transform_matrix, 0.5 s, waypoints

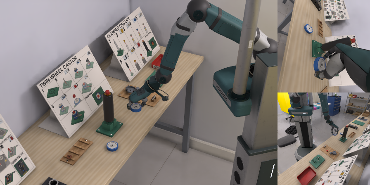R 293 510 107, 38 2 -92, -5 100 0, 32, tips 15 13 124, 15 77 125, 6 44 65. Base. Camera -1292 923 1374, 78 -21 -59, -27 -96 -1
matrix: -0.922 -0.053 0.383 0.293 -0.049 0.999 0.021 0.510 -0.384 0.001 -0.923 0.107; gripper: 0.032; thumb: 0.015 0.013 0.124; index: 0.015 0.077 0.125; middle: 0.006 0.044 0.065
base: 0.000 0.000 0.000

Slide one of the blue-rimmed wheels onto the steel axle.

matrix: -0.908 0.174 0.382 0.404 0.161 0.985 -0.066 0.442 -0.387 0.001 -0.922 0.112; gripper: 0.018; thumb: 0.015 0.027 0.123; index: 0.016 0.063 0.123; middle: 0.006 0.045 0.063
base: 0.001 0.000 0.000
